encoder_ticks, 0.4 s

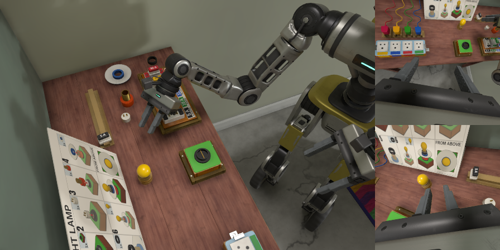R joints 30 13 30 99 21 -90 151, 550 -425 141, 73 4 -68, 5 -100 -1, 27. L joints 86 38 -64 124 -107 81 42, 431 34 295, 49 -44 -75, -67 -74 0, 83. Torso joints 450. Base. Camera 867 30 966, -41 -37 -83, -67 74 0
2387,2191,2393,3169,2292,1022,3768,27,3023,2481,1321,3455,826,2967,2525,83,450,0,0,2048

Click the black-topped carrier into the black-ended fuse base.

2482,2240,2398,2927,2178,1204,3830,30,3022,2481,1320,3456,826,2967,2525,83,450,0,0,2048
